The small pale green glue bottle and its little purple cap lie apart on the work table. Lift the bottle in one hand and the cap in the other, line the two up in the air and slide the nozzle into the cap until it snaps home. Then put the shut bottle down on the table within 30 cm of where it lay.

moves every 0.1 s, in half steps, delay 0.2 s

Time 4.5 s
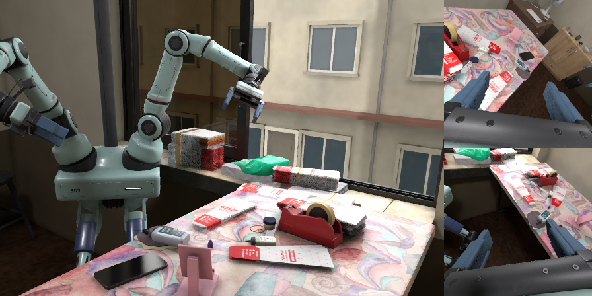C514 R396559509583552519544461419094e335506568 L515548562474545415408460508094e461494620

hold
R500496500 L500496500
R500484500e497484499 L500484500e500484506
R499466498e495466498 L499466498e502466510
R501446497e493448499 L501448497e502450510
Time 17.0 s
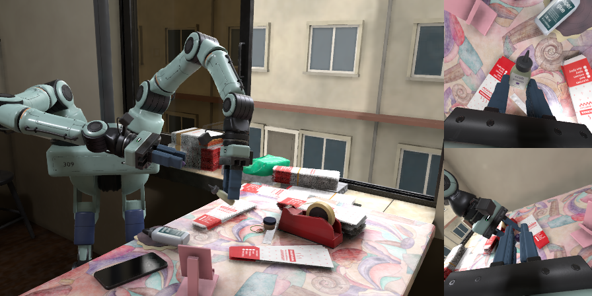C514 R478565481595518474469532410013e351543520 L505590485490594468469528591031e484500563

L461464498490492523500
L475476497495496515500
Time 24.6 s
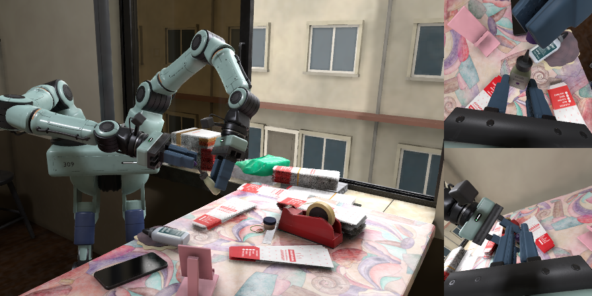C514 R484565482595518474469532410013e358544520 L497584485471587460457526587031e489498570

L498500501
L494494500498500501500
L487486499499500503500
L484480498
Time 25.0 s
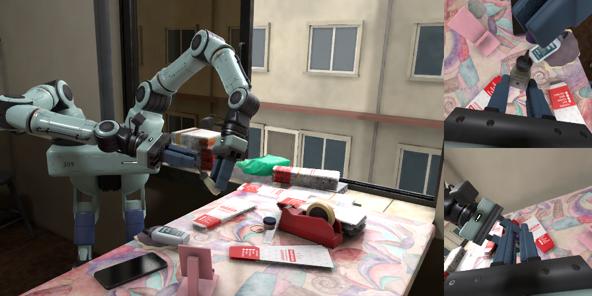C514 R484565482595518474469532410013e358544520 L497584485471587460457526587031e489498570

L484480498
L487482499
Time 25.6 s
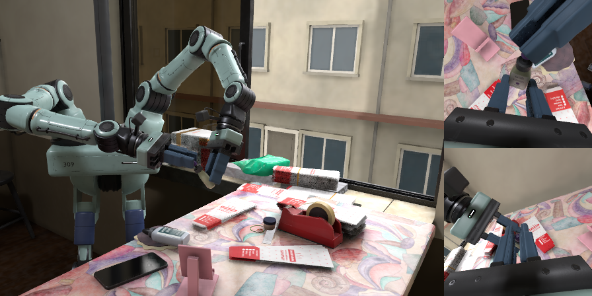C514 R484565482595518474469532410013e358544520 L493579485470586459457526587031e487495571

L491488499
L488486498
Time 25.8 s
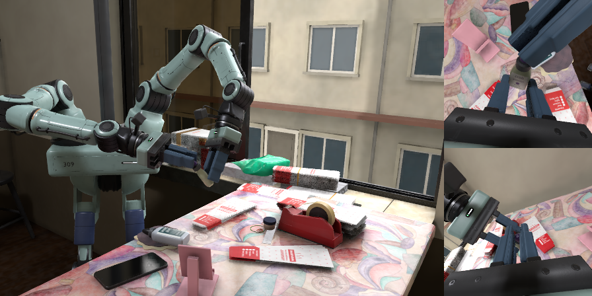C514 R484564482595518474469532410013e358544520 L493578485470586460457526587031e487494571

L487484499
R503506501 L486482497
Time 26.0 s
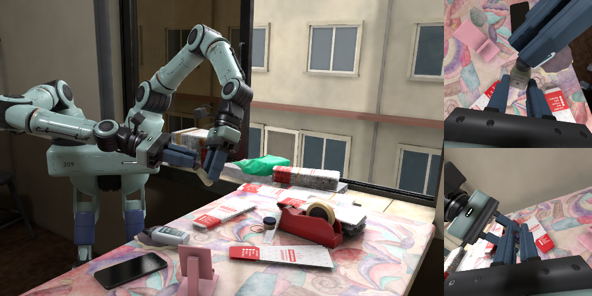C514 R484564482595518474469532410013e358544520 L492578485470587460457525587031e486494571

L484480498
L481478497
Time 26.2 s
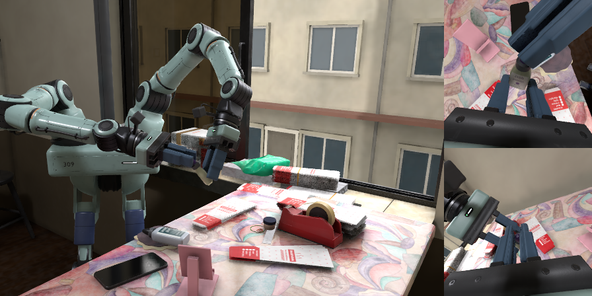C514 R484564482595517474469532410013e357544520 L492577485471587460457525586031e486493571

L479476496
L478476494
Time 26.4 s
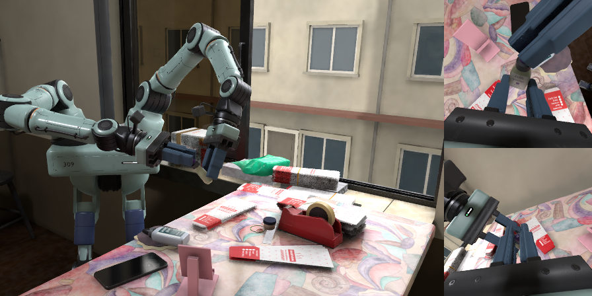C514 R483563482595517474470532410013e357544520 L492577485472587460456525586031e485493571

L478474494
hold
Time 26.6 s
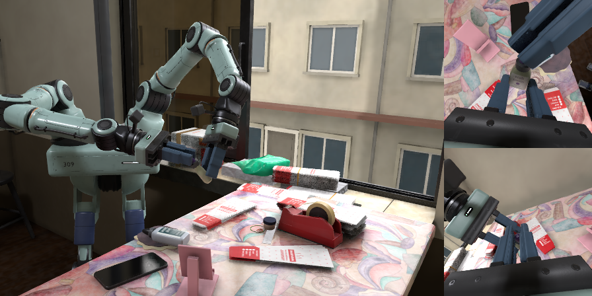C514 R483563482595517474470532410013e357544520 L491576485472587460456525586031e485492572

L481480495
hold
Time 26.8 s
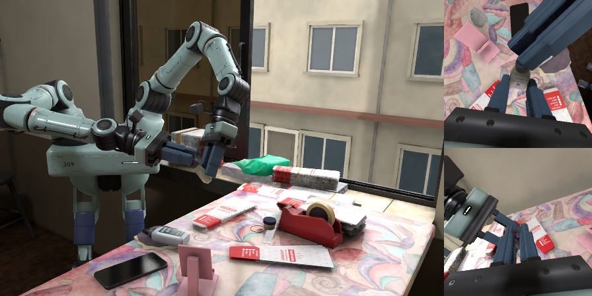C514 R483563482595517474470532410013e357543520 L491575485472588460457525586031e484492572

L483482494496504506504
hold
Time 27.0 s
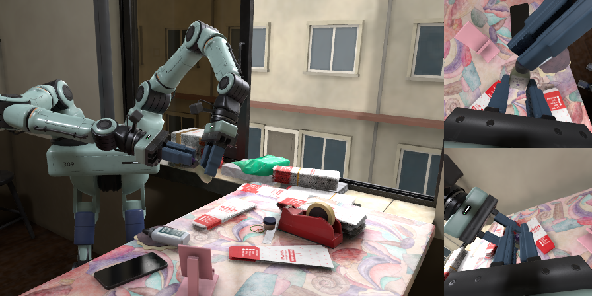C514 R483563482595517474470532410013e357543520 L491575485472588460456525586030e484491572

hold
L483484496
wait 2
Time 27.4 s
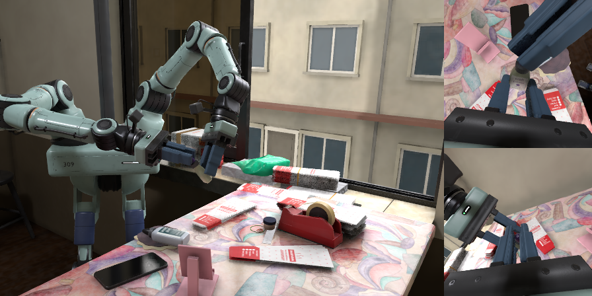C514 R483563482595517474470532410013e357544520 L491575485472587460456525586030e484491572

L487488494
L490494496
L494498496
L499502496
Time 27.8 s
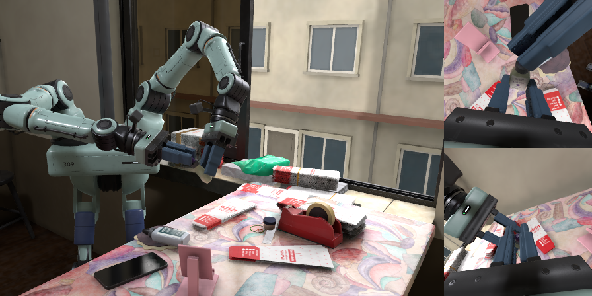C514 R483563482595517474470532410013e357544520 L491575485472587460456525586030e484491572

L501504497
L504506499
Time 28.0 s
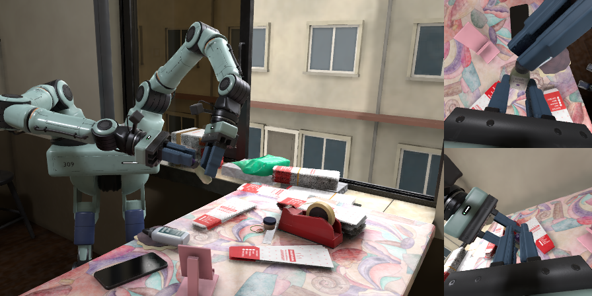C514 R483563482595517474469532410013e357544520 L491576485471587460457525586030e485492572

L506508500
L506510500
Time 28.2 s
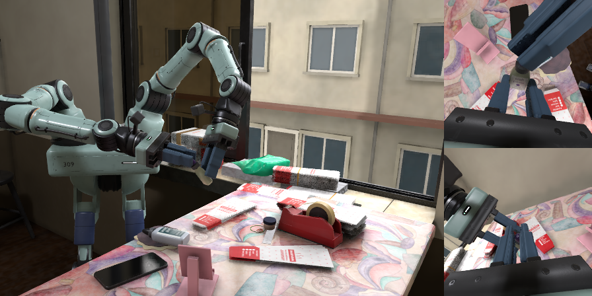C514 R483564481595518473469531410013e357544520 L491576484470587460457525587030e485493571

L506508500
hold
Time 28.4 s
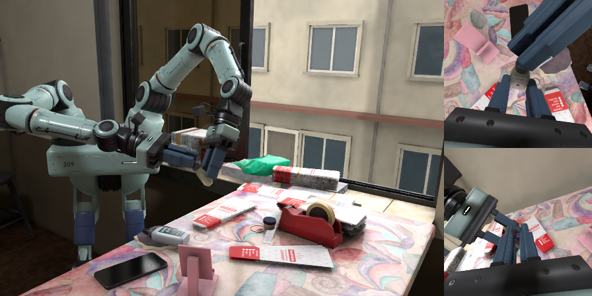C514 R484564482595518473469531410013e358544520 L491577484470586460457526587030e486493571

hold
hold
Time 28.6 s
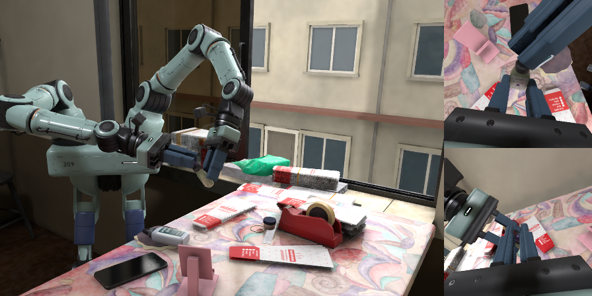C514 R484565482595518474469532410013e358544520 L492578484469586459457526587030e486494571

L498498501
L496496501
L496494501
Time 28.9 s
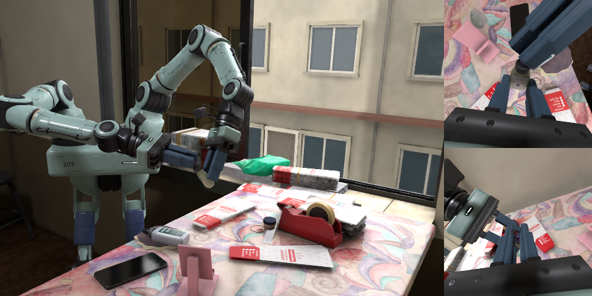C514 R484565482595518474469532410013e358544520 L492578484469586459457526587030e486494571

R500500500500500500510 Le504500505
R500500500500500500508
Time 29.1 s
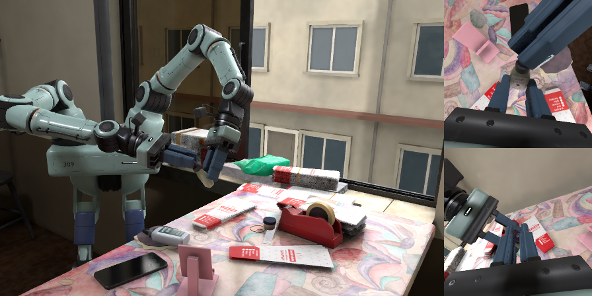C514 R484565482595518474469532410013e358544520 L492578485469586459457526587030e486494571

hold
hold
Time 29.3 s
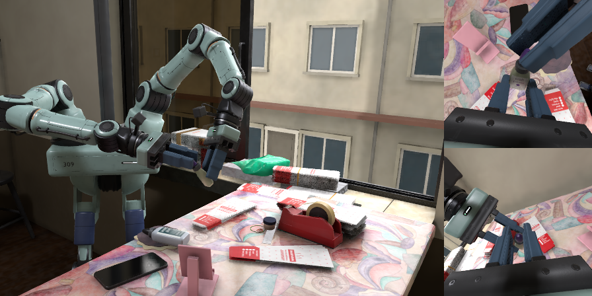C514 R484565482595518474469532410023e358544520 L492577485469586459457526587030e486494571

hold
R497498499
R496496500
hold
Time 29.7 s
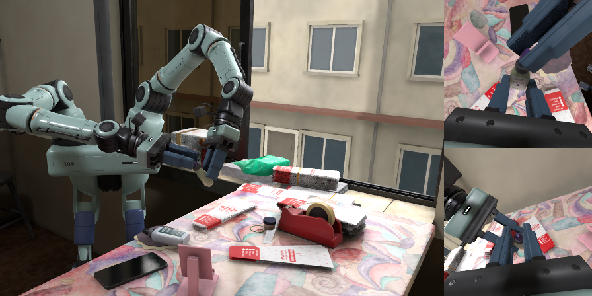C514 R484565482595518474469532410021e358544520 L492577485469586459457526587030e487494572

hold
R500498500
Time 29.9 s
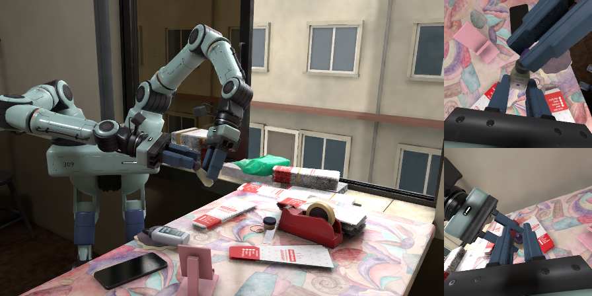C514 R484564482595518474469532410021e358544520 L492577485469586459457526587030e487494572

R500498500500500500479
hold
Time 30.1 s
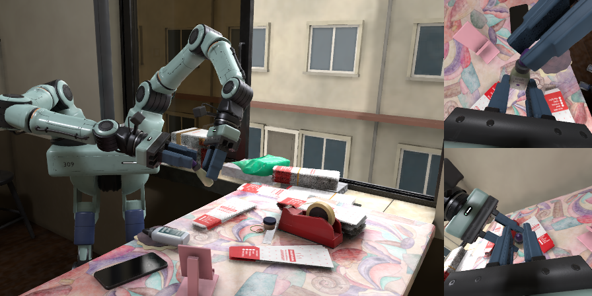C514 R483564482595518474469532410021e357544520 L492577485469586459457526587030e487494572

R500500500
hold
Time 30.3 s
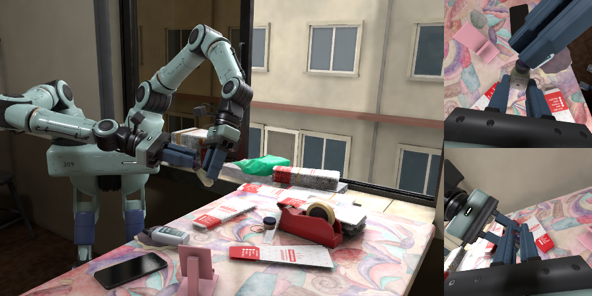C514 R484564482595518474469532410013e357543520 L492577485469586459457526587030e487494572

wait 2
L497496499
L495492498
L493490499
L490488497
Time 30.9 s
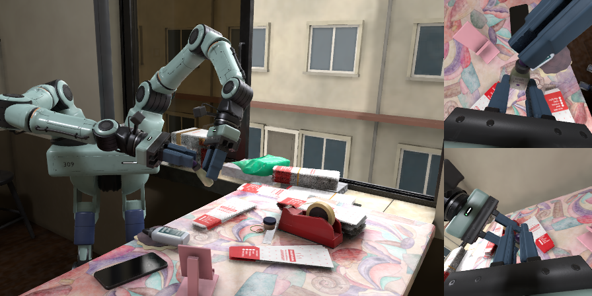C514 R484564482595518474469532410013e357543520 L492577485469586459457526587030e487494572

L488486498
L486484497
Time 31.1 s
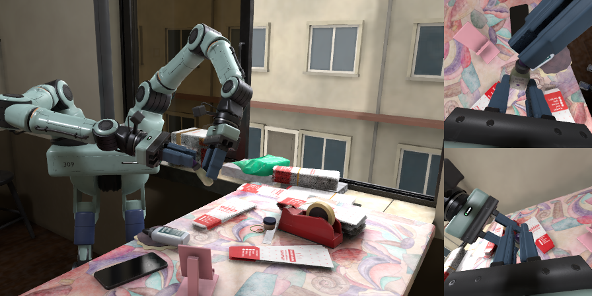C514 R483564482595518474469532410013e357543520 L492577485470586460457526587030e486493572

L484482498
L484482498
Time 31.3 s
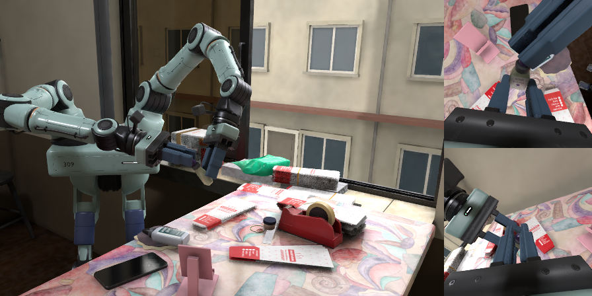C514 R483563482595518474469532410013e357543520 L491576485470587460457525587030e486493572

hold
hold
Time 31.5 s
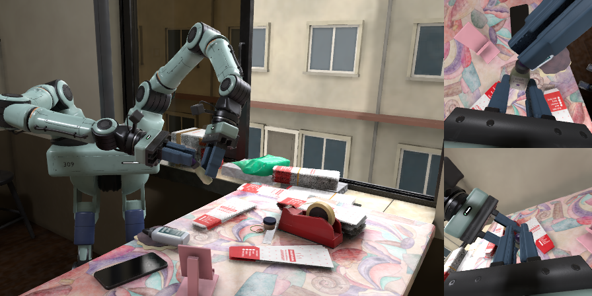C514 R483563482595517474469532410013e357543520 L491576485471587460457525586030e485492572

hold
L490492497
